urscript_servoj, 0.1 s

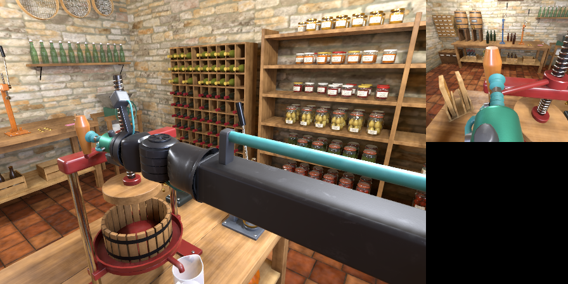R joints -47 93 274 278 90 -5 77, 869 908 1259, 62 78 6, 75 -61 24, 40. Torso joints 688. Camera 355 717 1403, 94 -12 -32, -14 -99 -2
servoj([-0.8244, 1.6291, 0.274, 0.278, 1.5640, -0.0790, 1.3414])
rq_move(0)
set_torso([0.688])

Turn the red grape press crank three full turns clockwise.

servoj([-0.8501, 1.6162, 0.298, 0.301, 1.6029, -0.0099, 1.2986])
